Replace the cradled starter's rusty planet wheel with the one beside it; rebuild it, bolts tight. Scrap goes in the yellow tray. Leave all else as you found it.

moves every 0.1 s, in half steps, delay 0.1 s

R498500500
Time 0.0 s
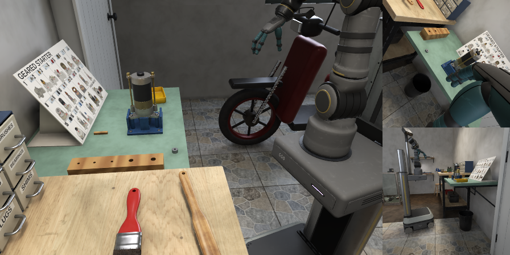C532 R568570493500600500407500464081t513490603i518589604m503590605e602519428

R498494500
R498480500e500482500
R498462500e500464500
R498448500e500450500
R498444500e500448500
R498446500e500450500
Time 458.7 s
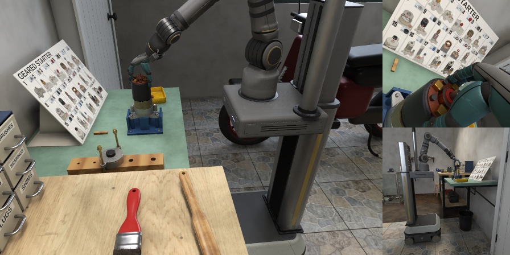C532 R455594477496600502409495541061t513503605i519578607m505576605e547507482

R502494502496500498500
hold
hold
R500494502
hold
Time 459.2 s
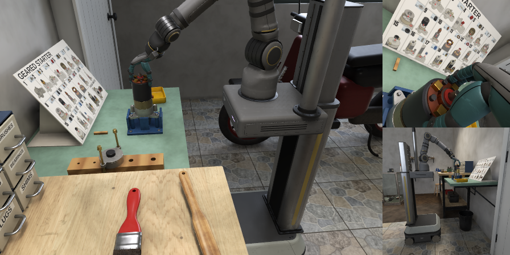C532 R455594477497600499409498541061t513504605i519578607m505576605e547507482

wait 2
R500494500498500500500
hold
R500494500498500500500
R502496502
R502498502
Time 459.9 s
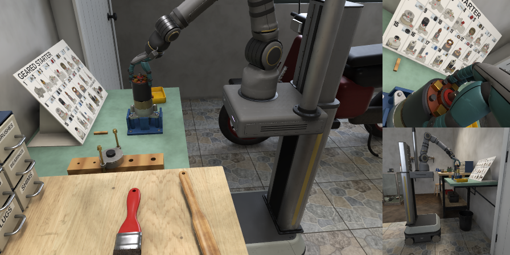C532 R455594477498600498409498542061t513504605i519578607m505576605e547507483

R500500502
R500500500
R500500500
R500500502
R500500502
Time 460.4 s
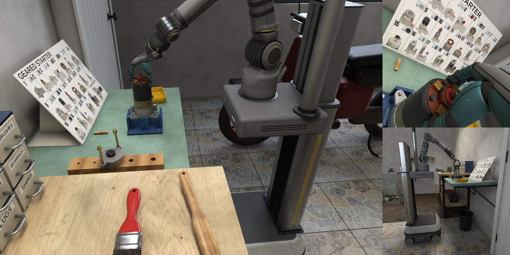C532 R455594477498600498409498541061t513503605i520578607m505576605e547507482

hold
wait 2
R500500502t500521499i499495501m501487499
Rt500505500i500499500m500497500
Rt500499500i500501500m500501500
Rt500499500m500501500
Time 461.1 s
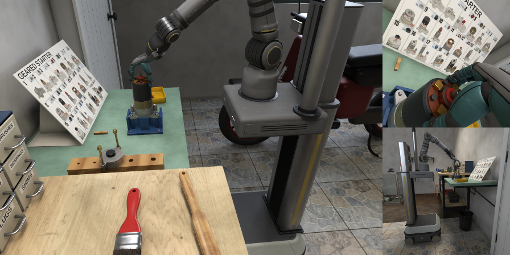C532 R455595477498600498409499542063t513503605i520579607m505577606e547507482

Rt500498501i500502500m500502500
Rt500498501m500502500
Rt500493499i500503499m500509500
Rt500493498i500506498m500509499
Rt500493498i500508497
Rt500495499i500509497
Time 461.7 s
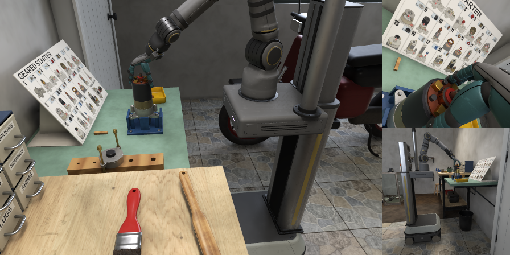C532 R455595477497600498409498541075t513496605i520582606m505585606e547507482

Ri500509497
R500500500i500505498
Ri500501500
Rt500499500
hold
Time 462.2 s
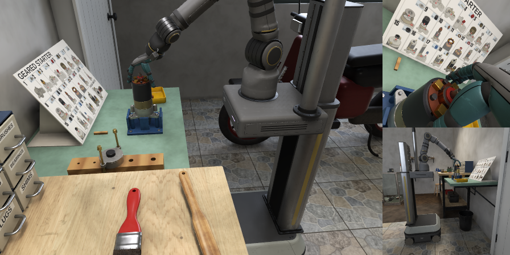C532 R455595477497600498409498541081t512491604i520590604m505588605e547507482

Ri500499501
R498494502
R498478502
R500462502500500498500
R500450500
R500446500502500498500
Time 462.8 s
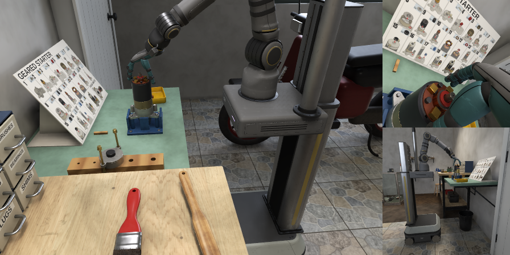C532 R455590477498600498409499541081t512490603i520587605m505588605e548507483

R498446502502500498500
R498446502
R498452502502500498500
R500460500
R500476500
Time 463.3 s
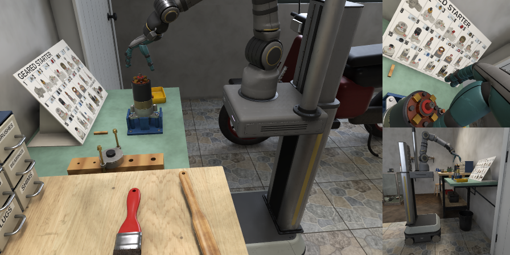C532 R455579477499600500409499541081t512490603i520587605m505588605e552506485

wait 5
R498500502
hold
hold
hold
R494504479500494498500
R492508453500486498500
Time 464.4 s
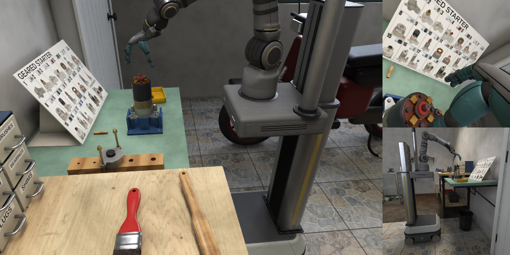C532 R455577477499600500409499541081t512490603i520587605m505588605e553506486

R485512422500478500500
R482516403500472500500
R479516389500468500500
R478518382498466500500
R478518380498464500500
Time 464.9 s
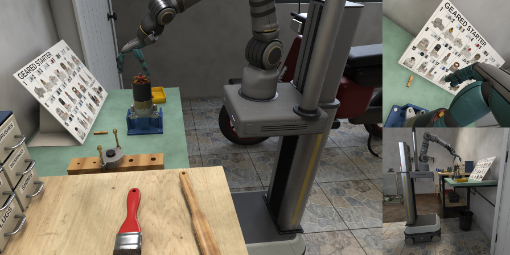C532 R452579460500600501403500525081t512490603i520587605m505588605e548507481

R478520380498464500500
R478520380500464500500
R478524382500464502500
R478530384498464502500
R477540388498464500500
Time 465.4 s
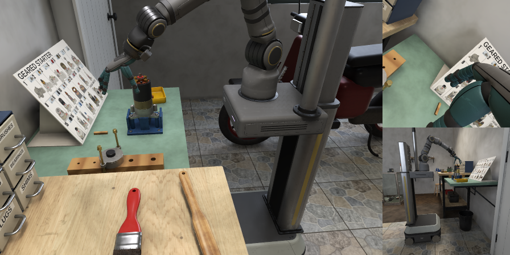C532 R447584432500600501400500497081t512490603i520587605m505588605e538512472

R480550399498466500500
R483556411498470500500
R486550432498476502500
R490540452498482502500
R495522473500488500500
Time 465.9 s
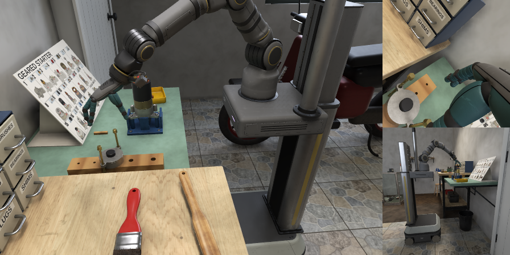C532 R443595409500600500404500472081t512490603i520587605m505588605e526522463

hold
hold
hold
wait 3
R500498504
hold
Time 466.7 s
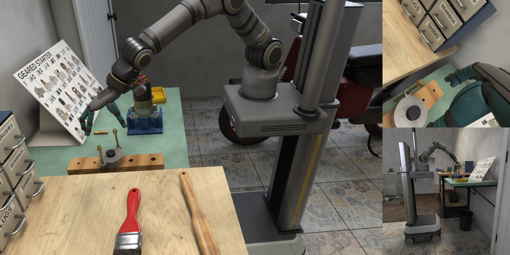C532 R442598406500600500405500467081t512490603i520587605m505588605e524525462

hold
hold
R502516500
R502534500
R502550500498502500500
R500556502
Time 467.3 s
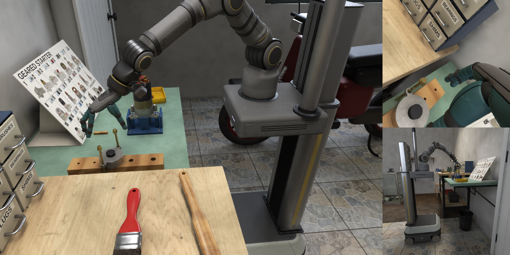C532 R442601406500600500405500467081t512490603i520587605m505588605e524525462

R500558502
R500558502
R500558502
R500558500
R500554500
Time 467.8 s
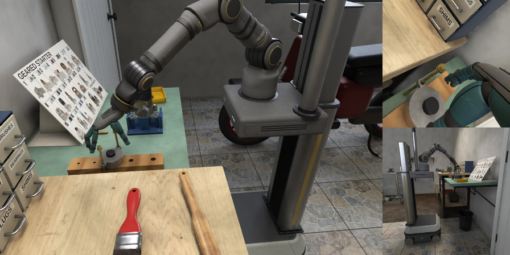C532 R442614406500600500405500468081t512490603i520587605m505588605e522530458

R500546502
R500528504
R500512502
hold
Rt500506501i500498500m500496500
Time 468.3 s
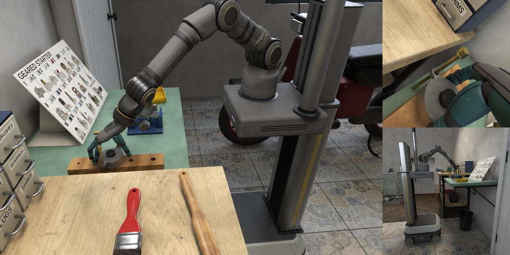C532 R442623406500600500405500468081t512490603i520587605m505588605e520534455

Rt500508501i500496500m500494500
Rt500508501i501497500
Rt500505500i501504499m500494500
Rt500504500m500494500
Rt500499500m501494500
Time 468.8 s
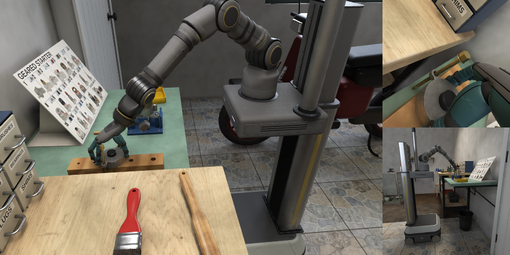C532 R442623406500600500405500468071t513498605i520581607m505582605e520534455

Ri500503499m501494500
Rm500494501
hold
Rt500505500i500499500m500498500
Rt501516501i500494501m500495499
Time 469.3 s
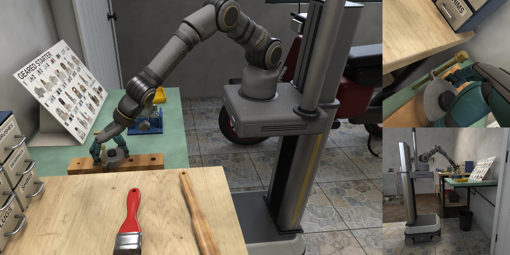C532 R442623406500600500405500468071t513496604i520586605m505574606e520534455

Rt501526500i499490502m500491498
Rt501526500i499491502m500487498
Rt500525499i499493501m500485498
hold
hold
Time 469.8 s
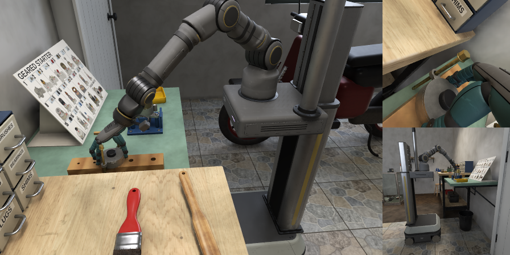C532 R442623406500600500405500468063t513501605i519579607m505575605e520534455

R500478502m500484497
R500456502
R500440502
R500438502
R500448502
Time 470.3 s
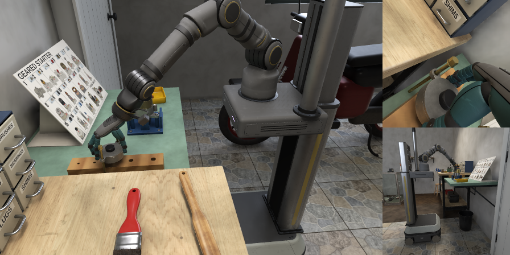C532 R442617406500600500405500468062t513502605i519577607m505575605e521531457

R500456502
R500458502
R500452502
R500434502
R500420504
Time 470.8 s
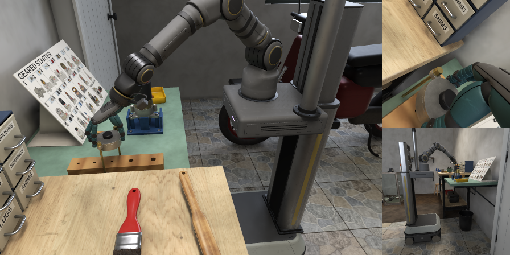C532 R442606406500600500405500468062t513502605i519577607m505575605e523527460

R501414508
R504418517500504500500t499524498i501497500
R508436531500518500500
R513456546500532500500
R515474556500540500500
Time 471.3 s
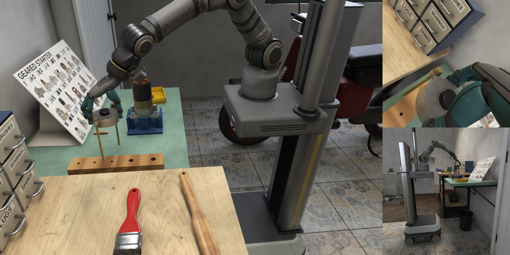C532 R443589408500600499404500472062t513502605i520577607m505576605e528521464

R517480562502542500500
R518484565502544500500
R518484567500544500500
R518484567500544500500
R518484567500542500500
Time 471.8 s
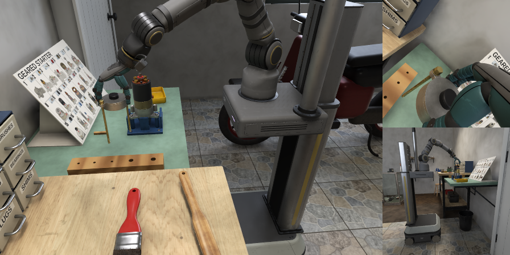C532 R447584422500600500400500505062t512503605i520578607m506576605e536515466

R518486567500542498500
R518486567500542498500
R516486566502544498500
R516484566502544500500
R518484567502544500500
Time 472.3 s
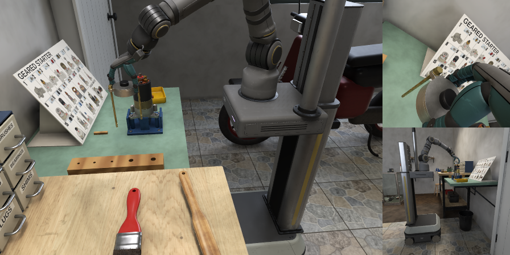C532 R451581437500600499407500538062t512503605i520578607m506576605e541512469

R518484567500542500500
R518486567500542500500
R516486566500542500500
R512488564500536500500
R507492561500528498500i499496501m500482498
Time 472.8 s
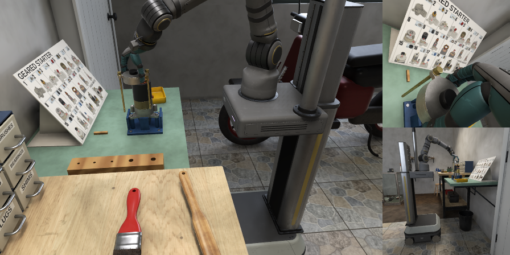C532 R455578452499600500426500567062t512503605i520578607m506576605e544510472

R503494559500516498500
R499496556
R497498554502502500500
R496500552
R494500552
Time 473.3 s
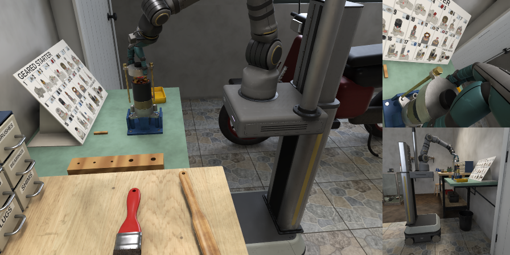C532 R456577465500600500435500576062t512503605i520578607m506576605e545509476

R494500552
R494500550
R495498542
R497498526
hold
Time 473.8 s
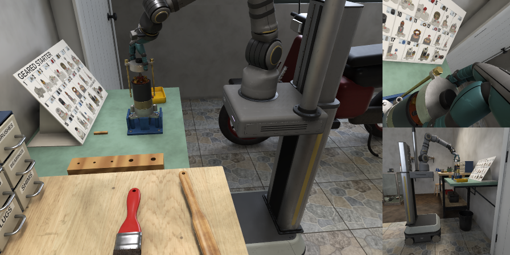C532 R455577476500600500435500576062t512503605i520578607m506576605e547508479

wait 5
R500500500t501523499
hold
hold
hold
R498510502498502500500
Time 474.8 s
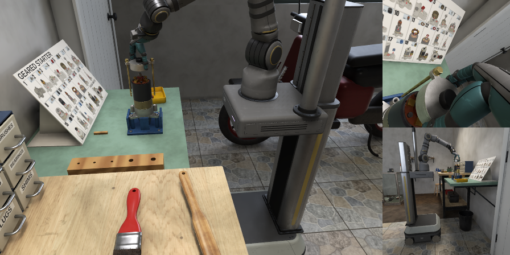C532 R455577477500600500435500576062t513502605i520578607m506576605e547508479

R496520503
R496526503496504498500
R496526503
R498522502
R498520502
